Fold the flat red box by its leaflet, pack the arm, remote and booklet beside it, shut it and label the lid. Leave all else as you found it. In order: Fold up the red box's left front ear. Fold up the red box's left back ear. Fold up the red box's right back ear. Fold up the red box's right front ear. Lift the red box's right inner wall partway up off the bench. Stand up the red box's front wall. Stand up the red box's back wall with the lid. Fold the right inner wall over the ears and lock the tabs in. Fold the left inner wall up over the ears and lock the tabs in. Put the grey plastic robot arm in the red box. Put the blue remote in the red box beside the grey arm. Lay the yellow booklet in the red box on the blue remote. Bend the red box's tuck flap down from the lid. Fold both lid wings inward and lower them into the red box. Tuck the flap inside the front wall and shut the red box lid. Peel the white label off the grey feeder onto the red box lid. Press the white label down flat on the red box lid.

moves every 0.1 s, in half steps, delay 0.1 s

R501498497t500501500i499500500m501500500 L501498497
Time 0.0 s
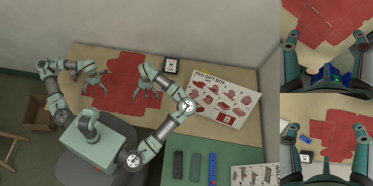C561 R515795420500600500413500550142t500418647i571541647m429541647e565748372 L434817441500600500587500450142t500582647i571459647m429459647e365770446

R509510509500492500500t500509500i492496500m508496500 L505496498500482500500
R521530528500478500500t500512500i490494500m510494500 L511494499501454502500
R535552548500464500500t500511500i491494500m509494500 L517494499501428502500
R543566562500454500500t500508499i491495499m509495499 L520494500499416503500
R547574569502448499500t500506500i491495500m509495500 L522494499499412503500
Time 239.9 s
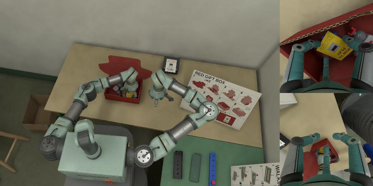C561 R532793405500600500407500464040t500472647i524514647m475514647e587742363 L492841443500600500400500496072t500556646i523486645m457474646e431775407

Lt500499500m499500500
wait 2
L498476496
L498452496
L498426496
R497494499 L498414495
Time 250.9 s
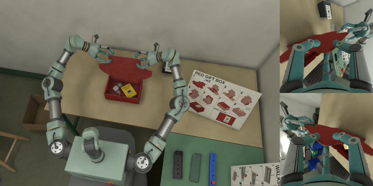C561 R505778468422556528544581462040t500472647i524514647m476514647e561770386 L459778475583556501554419522039t500528647i524486646m476486646e381771415

R498498495t500505500m504497500 Lt500495500
Rt500505500i495497500m504497500 L500498496t500495500i496502500m504502500
Rt500505500i495497500m505498500 Lt500495500i496502500m504502500
Rt500505500i495497500m505498500 Lt500495500m504502500
Rt500505500i495497500m505498500 Lt500495500i496502500m504502500
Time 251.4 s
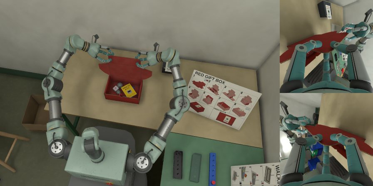C561 R505778467422556528544581462025t500480647i517510647m481511647e561770385 L459778475583556501554419522026t500520647i519489646m482489646e381771415

Rt500505500i495497500m505497500 Lt500495500i496502500m504502500
Rt500505500i495497500m504497500 Lt500495500m504502500
Rt500505500i495497500m505497500 Lt500495500i496502500m504503500
Rt500505500i495497500m505497500 Lt500495500i496502500m504503500
Rt500505500i495497500m505497500 Lt500495500i496502500m500501500
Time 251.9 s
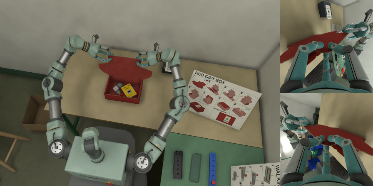C561 R505778467422556528544581462010t500487647i510506647m488507647e561770385 L459778475583556501554419522013t500512647i514492646m487492647e381771415

Rt500506499i494497499m500500499 Lt500495500i496502500
Rt500507499i495497499 Lt500494499i496502500
Rt500503498i497498498m505497497 Li496503500
Rt500508495i491494493m514492493 Li496503500
Rt500513492i484490488m521488489 Lt500498500i496503500m501500500
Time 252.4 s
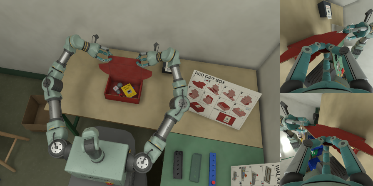C561 R505778467422556528544581462003t500491647i505504647m488507647e561770385 L459778475583556501554419522006t500506647i509495647m486492647e381771415

Rt500514492i484490488m520488488 Li495503500
Rt500515491i483489487m521488486 Lt500495497i493504495m508504496
Ri482489486m522488485 Lt500489493i486508490m515508491
Rt500515491 Lt500484489i480512484m521512486
R500496496 Li482512486m519511488
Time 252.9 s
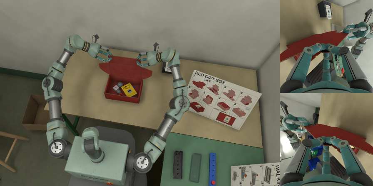C561 R505778467422556527544581461000t500492646i504503645m490505647e561770386 L459778475583556501554419522001t500505646i505495646m489494646e381771415

L498498495t500485491
R501496493
R501498493 L497498493
R501498493
R501498493 L497498493
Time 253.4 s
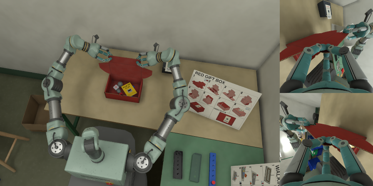C561 R504778467422556528544581462000t500492646i504502646m490505647e561770385 L459778474583556501554419522000t500505646i505495646m489494645e381771415

R501498493 L497498493
R501498493
R501498493 L498498495
R501498493 L499498494502500499500
R500498487511500499500 L497500488510500498500
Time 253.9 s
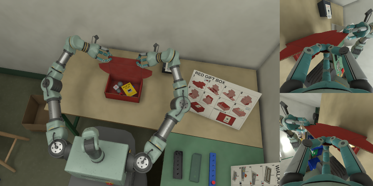C561 R504779466422556528544581462000t500492646i504502645m490505646e562771385 L459778474583555501554419522000t500505646i505495646m489494645e379771415

R497500479521500497500 L495500480521500497500
R496502473531500495500 L495502474529500496500e454540490
R497502470534500493500 L494504472535500495500
R496504473535500495500 L494506472534500493500
R496506473535500495500 L495508474535500495500
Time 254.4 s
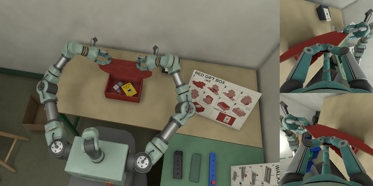C561 R504779463423553537547585476000t500492646i504502645m490505646e569775380 L458779470585552510552415508000t500505646i504495646m489495645e372777413

R497508475535500495500 L495510476535500495500
R497512475535500495500m522489486 L495512476535500495500
R498514477535498495500 L495514476534500493500
R496516477535500495500 L496518477534500493500
R497518479534500493500 L497520479535500495500
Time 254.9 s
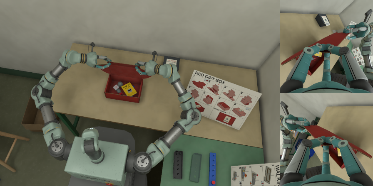C561 R503780458425544549550587498000t500492646i504502645m490504646e577782373 L458780465587544522548413486000t500505646i504496645m489495645e362784409

R498520481534500493500 L498522481535500495500
R498522481534500493500 L498524481535500495500
R497524484535500495500 L497526484535500495500
R497526484537500494500 L497528484535500495500
R498526486537500494500 L498528486537500494500
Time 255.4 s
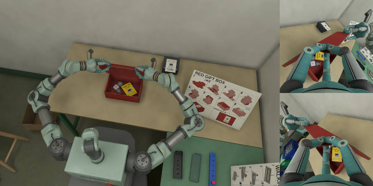C561 R502784454427534559554582519000t500492646i504501645m491504646e583789367 L457783462588533533544418464000t500505646i505496646m490496645e355792405

R498526486541500492500 L498528486539500493500
R499526487542500492500 L499528487543500493500
R499526489545500493500 L499528487545500493500
R499526489545500493500 L499528489546500494500
R498526492545500493500 L498530492545500493500
